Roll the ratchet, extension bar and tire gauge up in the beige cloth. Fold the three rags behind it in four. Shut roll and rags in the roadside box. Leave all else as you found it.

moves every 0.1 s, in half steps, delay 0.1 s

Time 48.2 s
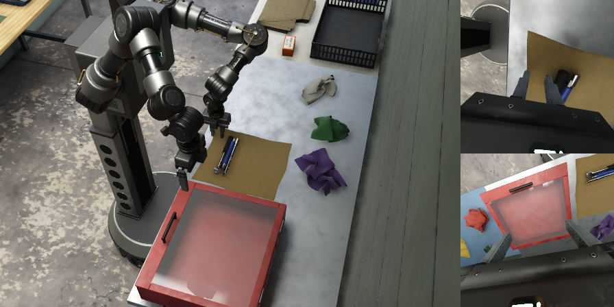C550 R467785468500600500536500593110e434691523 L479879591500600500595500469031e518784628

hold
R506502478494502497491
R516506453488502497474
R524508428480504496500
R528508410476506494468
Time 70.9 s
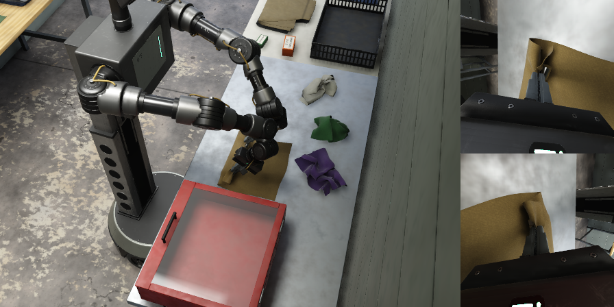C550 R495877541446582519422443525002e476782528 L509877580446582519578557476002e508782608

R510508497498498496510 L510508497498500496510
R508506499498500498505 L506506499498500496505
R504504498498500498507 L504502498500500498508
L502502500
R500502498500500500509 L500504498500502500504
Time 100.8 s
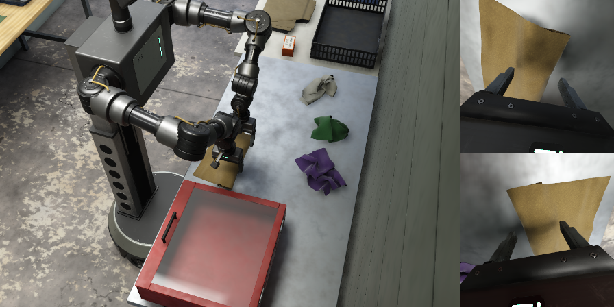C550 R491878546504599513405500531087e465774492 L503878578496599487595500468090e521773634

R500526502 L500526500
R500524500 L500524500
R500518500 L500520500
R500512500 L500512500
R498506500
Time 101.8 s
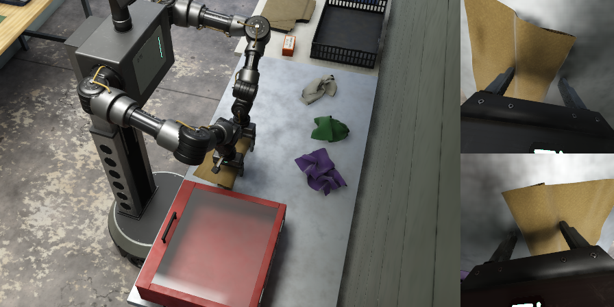C550 R491884546505599513405500531087e465780492 L503884578496599487595500468090e521779634

R500500500500500500500 L500500502500500500497
R500500500500500500497
R500500500500500500500 L500500500500500500497
R500500500500500500497
L500500500500500500497
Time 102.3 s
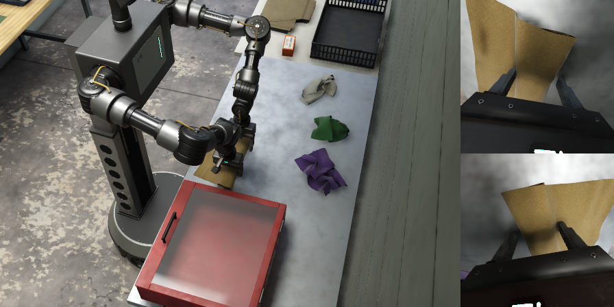C550 R492884546505599513405500532078e465780492 L503884578495599487595500468082e521779634

R500500500500500500497
L500498500500500500497
R500498500500500500497
L500500500500500500497
R500500500500500500497
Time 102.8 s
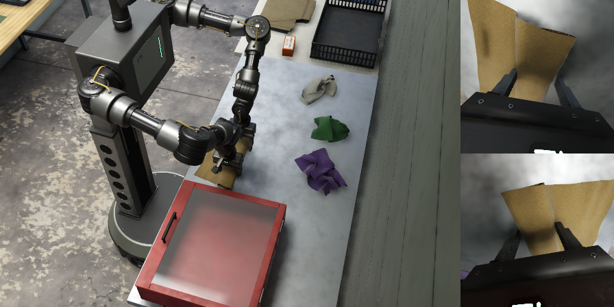C550 R492884546505599513405500532072e465780492 L503884578495599487595500468072e521779634

L500500500500500500497
R500500500500500500497
L500500500500500500497
R500500500500500500497
L498500500500500500497
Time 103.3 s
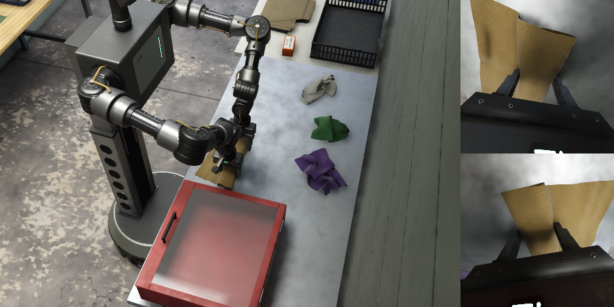C550 R492884546504599513405500532063e465780492 L503884578495599487595500468067e521779634

R500500500500500500497
L500500500500500500497
R500500500500500500497
L500500500500500500497
R498500500500500500497
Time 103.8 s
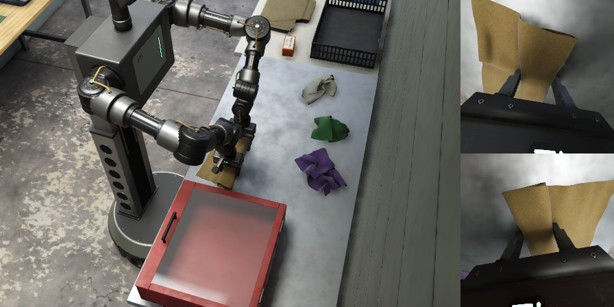C550 R492884546504599513405500532058e465780492 L503884578495599487595500468060e521779634

L500498500500500500497
R500498500500500500497
hold
R500500500500500500497 L500500500500500498497
hold
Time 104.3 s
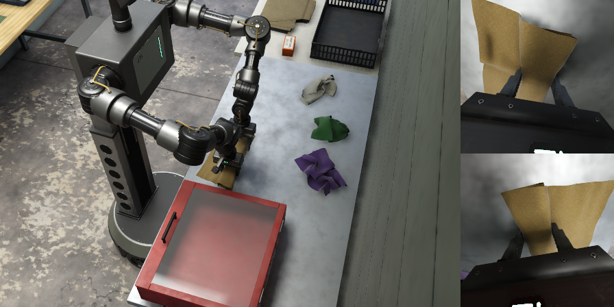C550 R492884546504599513405500532053e465780492 L503884578495599487595500468058e521779634

R498500500500500500497
hold
R500500500500498500497
hold
R500500500500500500497
hold
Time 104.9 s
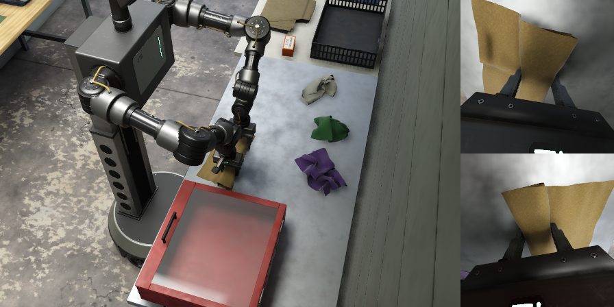C550 R492884546504599513405500532052e465780492 L503884578496599487595500468058e521779634

hold
R498494502 L500494502
R498488502 L500488502
R500480500 L500480500
R500474500 L500474500
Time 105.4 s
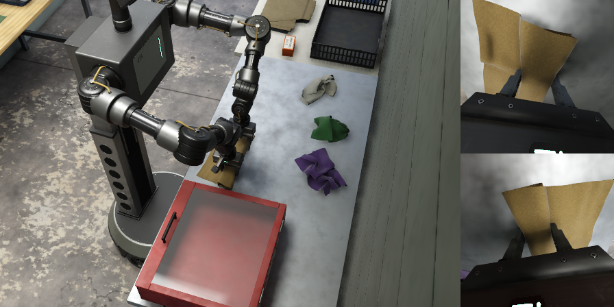C550 R492883546504599513405500532051e465779492 L503883578496599487595500468059e521778634

R498466500 L500464500
R500458500 L500456500500500500500e503464506
R500452500500498500500e500482498 L502452500e504460504
R500450500e500456498 L502450500e503456506
R500450500 L502448500
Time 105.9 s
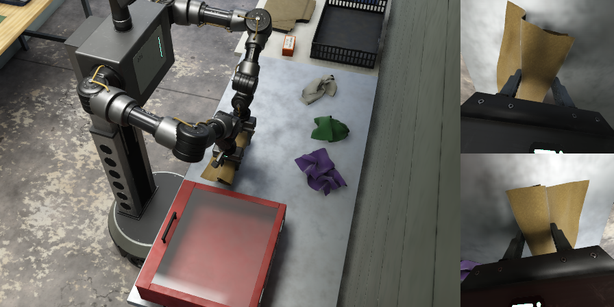C550 R492874546504599513405500532051e464774490 L503874578496599487595500468059e522771636

R502448498 L502446500
R502450500 L502450500
R500456500 L502456500
R500464498 L502464500500500500500
R500476500 L500476500
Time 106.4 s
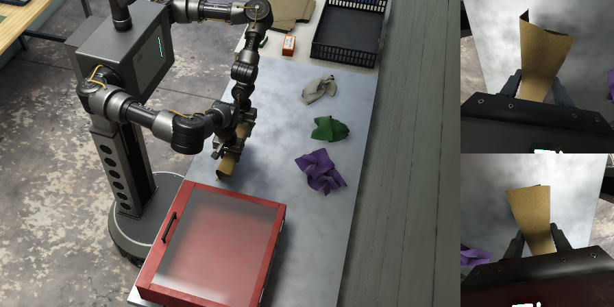C550 R492862545505599513405500532051e463763489 L503862578496599487595500468059e522762637

R500486500 L500488500
hold
hold
R498500500
hold
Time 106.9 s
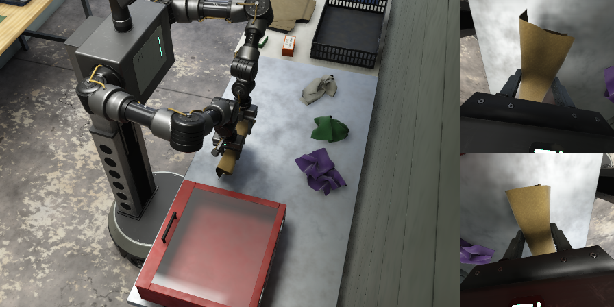C550 R493858545504599513405500532051e463761489 L504859577496599487595500468059e522760638

hold
hold
hold
hold
R496498500
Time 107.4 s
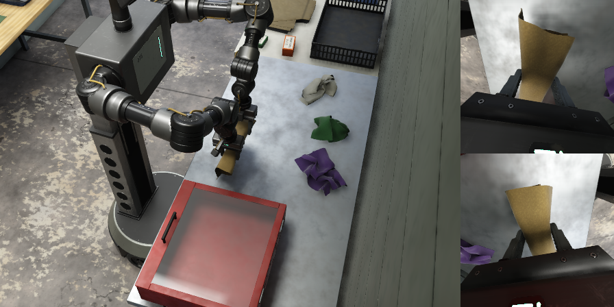C550 R493859545504599513405500532051e463761489 L504859577495599487595500468059e522760638

hold
hold
hold
hold
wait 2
R490502503 L492502503
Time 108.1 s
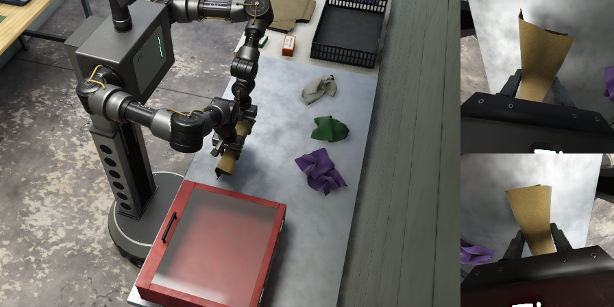C550 R492859545504599514405500532051e463761489 L504859577495599487595500468059e522760638

R481508506 L481506506
R471516509 L471514509
R465520511 L465518513e500512496
R461522513 L463522513e499514492
R461522513 L463522513e501516494
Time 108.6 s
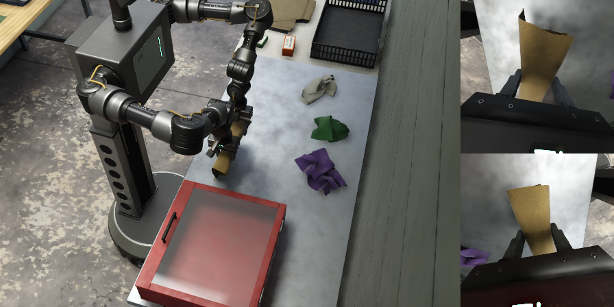C550 R487862547504599513405500532051e463764488 L498862579496599487595500468059e522762637

R463522513 L463524513e501520494
R463522513 L465524513e499524492
R463526513 L465524513e499526492
R463524513 L465522513e499522490
R465524511 L465524513e495518486
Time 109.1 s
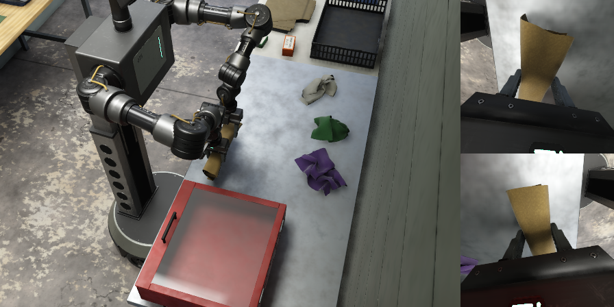C550 R478869551505599513405500532051e463770489 L489869583496599487595500468059e521768635

R463526511 L465526513e495526488
R465524511 L467524511e495526488
R467524511 L469522511
R469524511 L469524511
R469524509 L471522511
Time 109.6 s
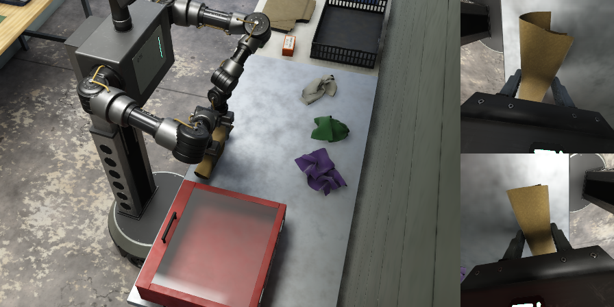C550 R469876554505599513405500532051e464777491 L480876586496599487595500468059e520775632

R471524509 L471524509
R471524509e503522510 L473524510
R479520506 L481520506
R488514505 L490512505
R494508501 L494508503
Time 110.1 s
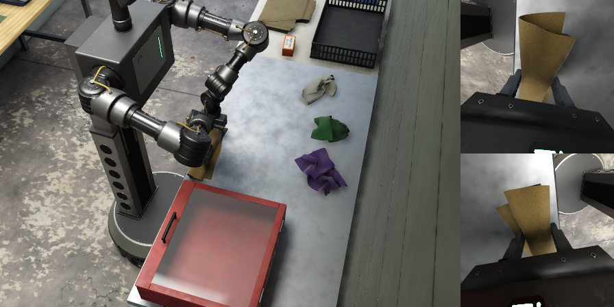C550 R462882556505599513405500532051e465783493 L473882588496599487595500468059e519782629

R496506502 L496506502
R496502500
hold
hold
hold
R498498500498498500490 L500498500500500500490
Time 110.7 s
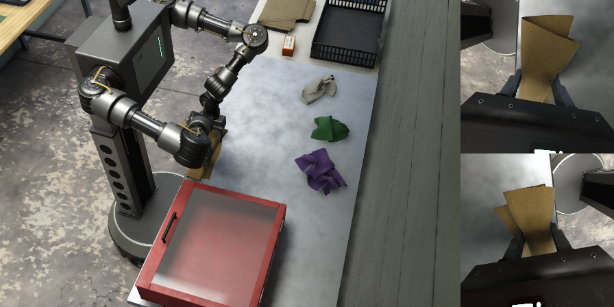C550 R461884556504599513405500532051e464785493 L472884588495599487595500468059e518784629

R498498500498498500490
R500500500500500500490
R500500500500500500490 L500498502500500500490
R500500500500498500490 L500500500500500500490
R500500500500498500490 L500500500500500500490
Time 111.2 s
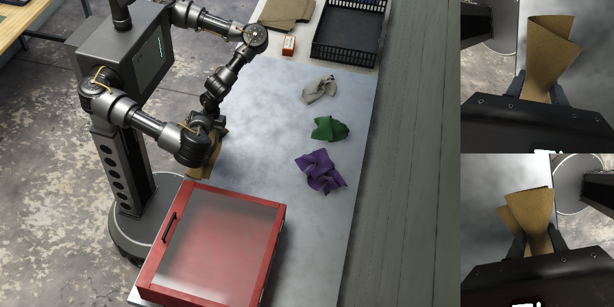C550 R461884556505599513405500532044e465785494 L472883588495599487595500468042e518784629

R500500500500500500490 L500500500500500500490
R500500500500500500490 L500502500500500500490
R498500500500500500490 L502504500500500500490
R500500500500500500490 L502504500500500500490
R500500500500500500490 L500504500500500500490
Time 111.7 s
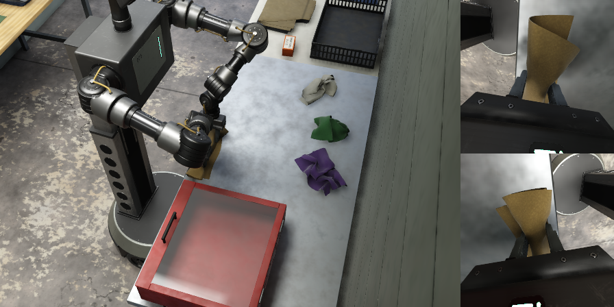C550 R461884556505599513405500532034e465785493 L472883588495599487595500468039e518783629

R500500500500500500490
R498500502500498500493 L500502500500498500500
R498500502500498500504
R500502500500500500510 L500506500500498500510
R500502500500500500504
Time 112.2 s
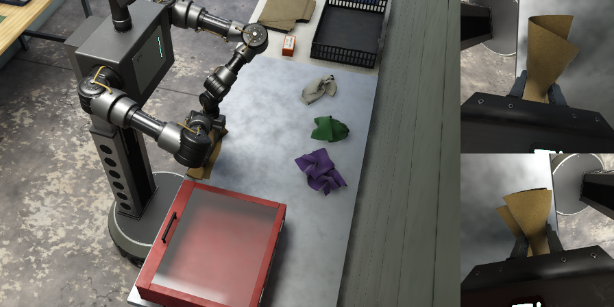C550 R461883556504599513405500532040e465785493 L472883588496599487595499467039e518783629

R500500500500500500504 L500504500500498502506
hold
R500500502500500500511 L500500500500500500512
hold
R500500500
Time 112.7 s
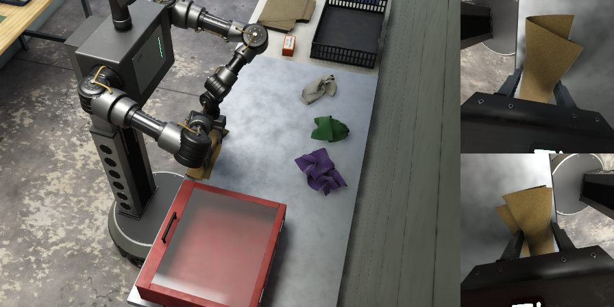C550 R461884556504599513405500532058e465785494 L472884588496599487595500468063e518784629

hold
R500500500500500500509 L500498500500500500509
R500500500
hold
hold
R500500500500500500503 L500500500500500500504
